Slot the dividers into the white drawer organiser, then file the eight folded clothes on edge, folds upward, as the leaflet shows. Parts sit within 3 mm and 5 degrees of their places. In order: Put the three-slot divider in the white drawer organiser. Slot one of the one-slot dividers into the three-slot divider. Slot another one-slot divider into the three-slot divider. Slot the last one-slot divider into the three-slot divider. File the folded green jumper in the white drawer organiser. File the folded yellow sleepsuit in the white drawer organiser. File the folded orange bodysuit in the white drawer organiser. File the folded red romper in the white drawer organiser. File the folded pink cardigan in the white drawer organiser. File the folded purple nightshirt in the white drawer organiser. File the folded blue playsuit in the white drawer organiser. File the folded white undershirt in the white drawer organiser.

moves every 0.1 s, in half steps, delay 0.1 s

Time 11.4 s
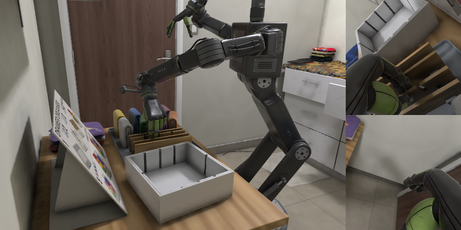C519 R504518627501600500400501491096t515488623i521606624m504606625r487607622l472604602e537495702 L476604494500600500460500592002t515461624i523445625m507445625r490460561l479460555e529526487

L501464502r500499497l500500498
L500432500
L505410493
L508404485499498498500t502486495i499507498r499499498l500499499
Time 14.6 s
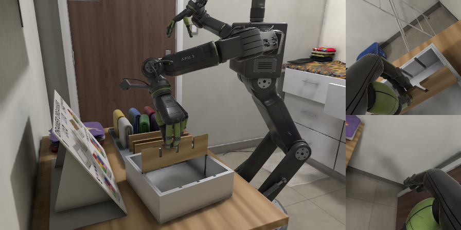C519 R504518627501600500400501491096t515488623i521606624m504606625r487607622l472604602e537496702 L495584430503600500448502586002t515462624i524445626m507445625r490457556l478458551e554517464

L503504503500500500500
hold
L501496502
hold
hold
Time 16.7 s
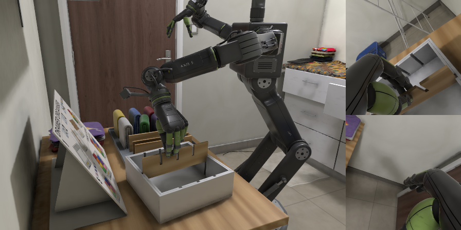C519 R504518627501600500400501491096t515488623i521606624m504606625r487607622l472604602e537496702 L495590430504600500448502586002t516462624i524445626m507445626r490457556l478458551e552520465

L503508503
L503508503
L501508502
L501506502e488500505
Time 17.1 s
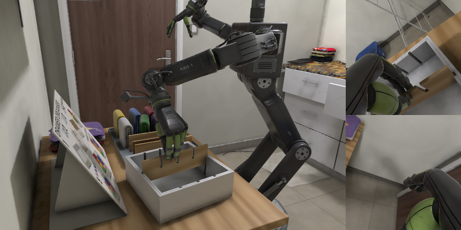C519 R504518627501600500400501491096t515488623i521606624m504606625r487607622l472604602e537496702 L495593430504600500448502586002t516462624i524445626m507445626r490457556l478458551e552521466

L503506500503500500500
L501508502
L503508503500500500500
L503508503
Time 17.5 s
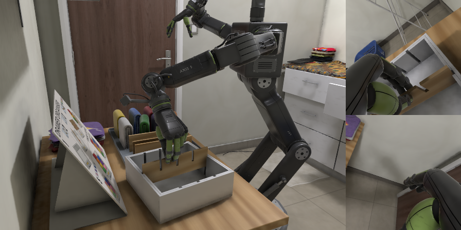C519 R504518627501600500400501491096t515488623i521606624m504606625r487607622l472604602e537495702 L495595429504600501448501586002t516462624i524445626m507445626r490457556l478458551e551521466

L503508503
L501506502
L501506502
L503508503
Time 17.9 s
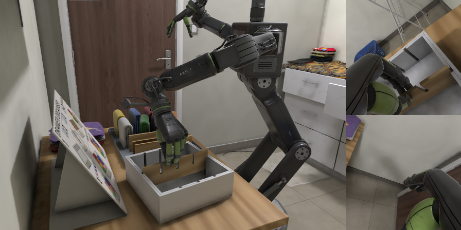C519 R504518627501600500400501491096t515488623i521606624m504606625r487607622l472604602e537495702 L495598429504600501448501586002t516462624i524445626m507445626r490457556l478458551e550523466

L503508503
L501508502
L501508502i499506497
L501508502
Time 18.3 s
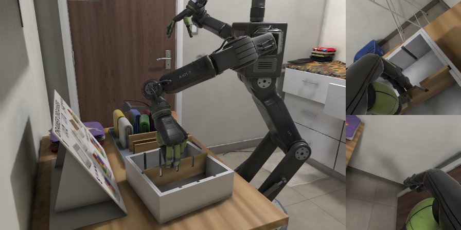C519 R504518627501600500400501491096t515488623i521606624m504606625r487607622l472604602e537495702 L495600430504600501448501586002t516462624i524445626m507445626r490457556l478458551e550524467

L504508502
L504506502
L503506503
L501504502
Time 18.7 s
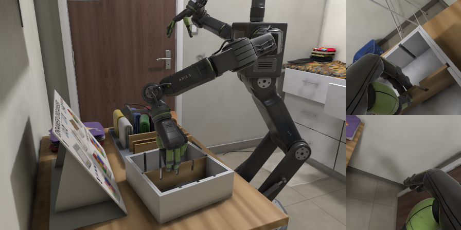C519 R504518627501600500400501491096t515488623i521606624m504606625r487607622l472604602e537495702 L495603429504600501448501586002t516462624i524445625m507445626r490457556l478458551e549525467

L501500502
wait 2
Lt502488495i499505498m499506497
Lt501495499i500502500m499503499
Lt500501500i500499500m500499500
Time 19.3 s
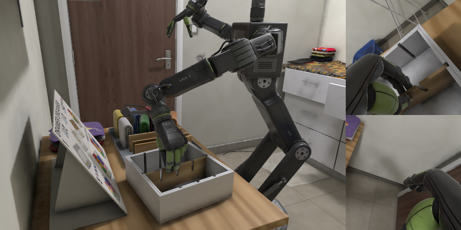C519 R504518627501600500400501491096t515488623i521606624m504606625r487607622l472604602e537496702 L495603429504600501448501586003t516462624i525445626m506445626r490457556l478458551e549525468

Lt500503500i500497500m500497500
Lt500504500i500495500m501495500
Li500496500
Lm500496500r500501502l500501501
Lr500503503l501503503
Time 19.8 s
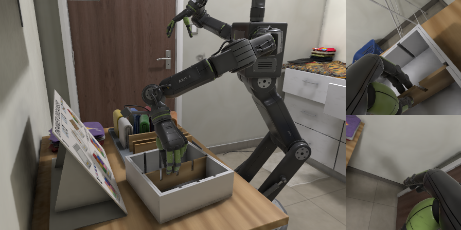C519 R504518627501600500400501491096t515488623i521606624m504606625r487607622l472604602e537496702 L495604429504600501448501586011t515466624i525440625m507440626r490457556l478458551e549525468

L503494503i499499500r500501505l501502505
L501466504m499500500r500501503
L499432511r500499505l500500502
L491434542498504501500t499501500r500501505l500500502e509462492
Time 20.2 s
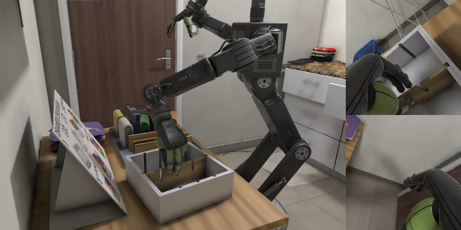C519 R504518627501600500400501491096t515488623i521606624m504606625r487607622l472604602e537495702 L495599430504600501448501586013t516466624i524439625m506438626r490459561l479461556e551522466

L484458580498506501500
L478480600500508500500r500500502l500500502
L474494609501508502500r500500501
L474500609500508503500l500500502e471496522
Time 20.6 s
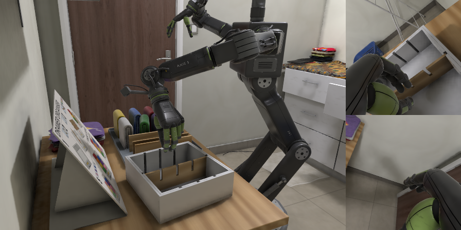C519 R505518627501600500400501491096t515488623i521606624m504606625r487607622l472604602e537495702 L491591447503600500453501588014t515467624i524439625m506439626r490459565l478461558e549518467

L476502607500508503500e462496527
L478500603501508502500l501500501e462498530
L480502596501508502500
L486512575
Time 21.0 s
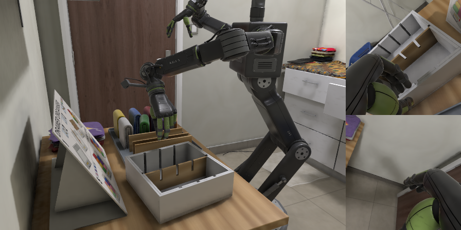C519 R504518627501600500400501491096t515488623i521606624m504606625r487607622l472604602e537496702 L485592470501600500458501591014t515467624i524439625m506439626r490460566l479461559e541518473

L490524553501504502500
L495520528
hold
hold
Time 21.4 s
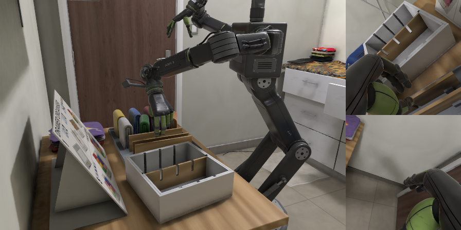C519 R504518627501600500400501491096t515488623i521606624m504606625r487607622l472604602e537496702 L483596480501600500461501592014t515467624i524439625m506439626r490460566l479461559e538520476

hold
hold
L502498499
hold
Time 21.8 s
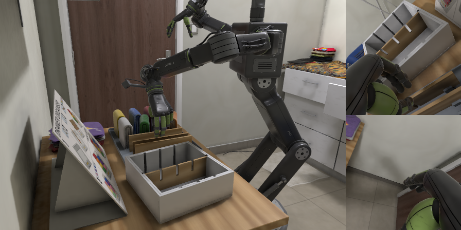C519 R505518627501600500400501491096t515488623i521606624m504606625r487607622l472604602e537496702 L483596480501600500461500592014t515467624i524439625m506439626r490460566l479461559e538520476

hold
L502520496
L500542494
L502542496
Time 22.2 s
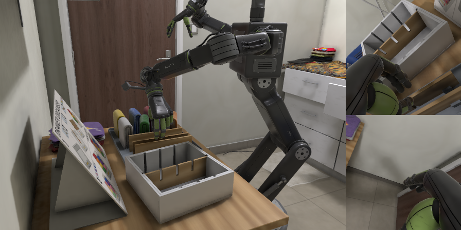C519 R505518627501600500400501491096t515488623i521606624m504606625r487607622l472604602e537496702 L483601479501600500460500592014t515467624i524439625m506439626r490460566l479461559e537523477

L502530499
L501514502
hold
L503498500
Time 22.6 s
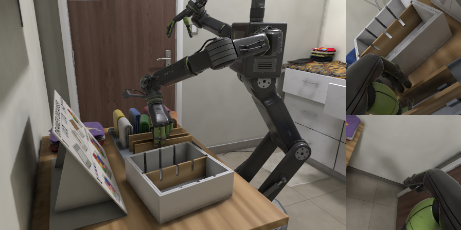C519 R504518627501600500400501491096t515488623i521606624m504606625r487607622l472604602e537496702 L483605479501600500460500592014t515467624i524439625m506439626r490460566l479461559e537525478

L503498500
Lt500496500i500505500m500506499
hold
Lt500496500i500505500m500505500
Lt500496500i500505500m500504500
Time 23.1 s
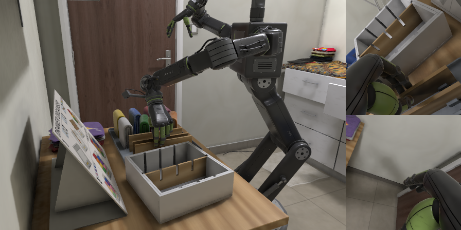C519 R504518627501600500400501491096t515488623i521606624m504606625r487607622l472604602e537496702 L483605479501600500460500592006t515464624i524444626m506444625r490460566l479461559e537525478

Lt500498500i500505500m500505500
Li500502499m500501499
Lt501491497i499503498m500502498r500500499l500500499
Lt502485494i498505497m500504497r500500497l500500497
